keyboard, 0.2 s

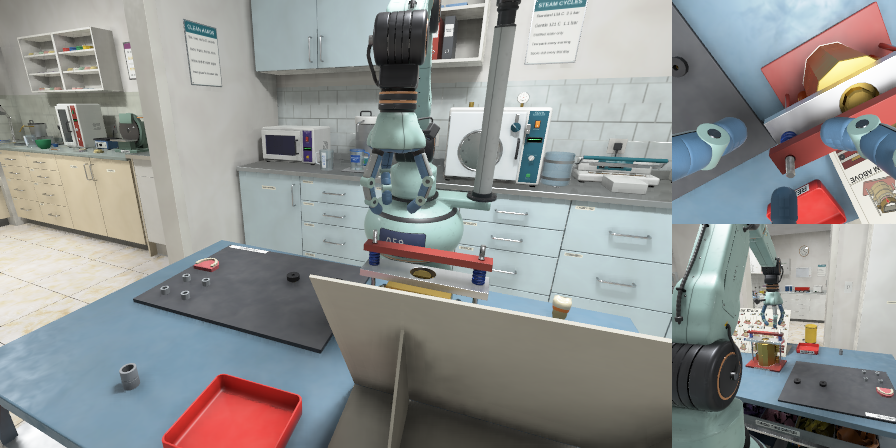R 97 156 566, 0 100 0, 11 0 -99, 51, tips 0 -34 146, 29 17 147, -29 17 147. Base. Camera 1262, 0 32 95, 100 0 0

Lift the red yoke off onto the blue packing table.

> d14 r6 s22 e9
